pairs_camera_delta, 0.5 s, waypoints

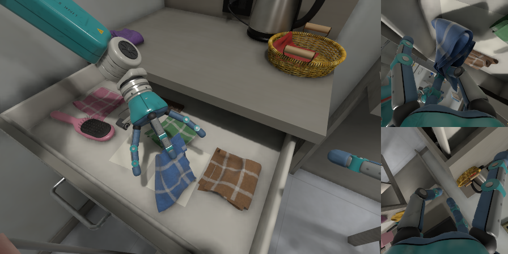R 251 52 186, 24 -16 96, 18 -96 -21, 16, tips 0 -15 123, 96 0 109, 0 15 123, -96 0 108. L -41 50 371, 49 87 -1, -19 12 98, 0, tips 0 4 124, 75 0 122, 0 -8 128, -76 0 122. Base. Head 31 49. Camera 411, 0 -66 -75

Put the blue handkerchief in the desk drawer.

R: position x=+0 y=+0 z=+0 grip=-1 thumb thumb_x=+0 thumb_y=+0 thumb_z=+0 index index_x=+1 index_y=+0 index_z=-1 middle middle_x=+0 middle_y=+0 middle_z=-1 ring ring_x=+0 ring_y=+0 ring_z=+0 | L: position x=+2 y=+5 z=+13 rotation rx=+0.3 ry=-3.4 rz=-0.8 grip=+1 thumb thumb_x=+0 thumb_y=-16 thumb_z=-10 index index_x=+0 index_y=+0 index_z=+0 middle middle_x=+0 middle_y=+31 middle_z=-19 ring ring_x=+0 ring_y=+0 ring_z=+0 | base forward=+0 left=+0 turn_left=+0.0 | head pan=-0.1 tilt=-0.2
